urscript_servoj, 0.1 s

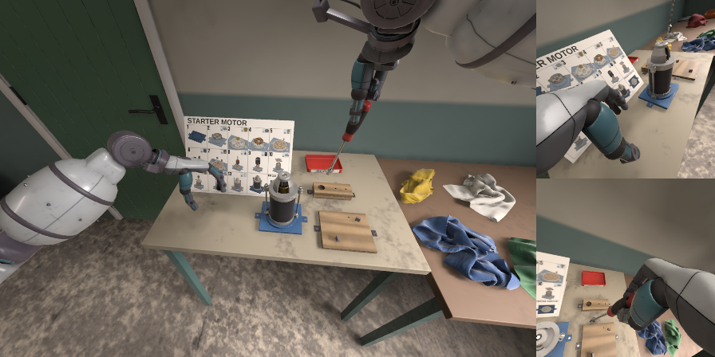R joints 127 46 -81 120 69 -109 95, 661 -159 407, 0 -1 -100, 87 -49 0, 12, tips 21 36 153, 23 81 154, 9 55 79. L joints 49 56 -22 116 80 -70 5, 618 244 126, -18 -25 -95, -81 58 0, 84, tips 22 -6 153, 34 -110 155, 9 -110 154. Torso joints 465. Base. Camera 206 8 609, 72 7 -69, 9 -100 0
servoj([2.2205, 0.7993, -1.4093, 2.0864, 1.2080, -1.8960, 1.6657]) # right
rq_move(230) # right
set_thumb([0.021, 0.036, 0.153]) # right
set_index([0.023, 0.081, 0.154]) # right
set_middle([0.009, 0.055, 0.079]) # right
servoj([0.8566, 0.9802, -0.3843, 2.0177, 1.3909, -1.2298, 0.0932]) # left
rq_move(75) # left
set_thumb([0.022, -0.006, 0.153]) # left
set_index([0.034, -0.110, 0.155]) # left
set_middle([0.009, -0.110, 0.154]) # left
set_torso([0.465])
set_base([0.000, 0.000, 0.0000])

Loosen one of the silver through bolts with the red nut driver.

servoj([2.2503, 0.7639, -1.4595, 2.0666, 1.2329, -1.9262, 1.7399]) # right
rq_move(254) # right
set_thumb([0.027, 0.078, 0.135]) # right
set_index([0.031, 0.041, 0.136]) # right
servoj([0.8481, 0.9803, -0.3850, 2.0131, 1.3916, -1.2247, 0.0870]) # left
rq_move(74) # left
set_thumb([0.022, -0.005, 0.153]) # left
set_middle([0.009, -0.111, 0.154]) # left
set_torso([0.467])
set_base([0.000, 0.000, -0.0003])
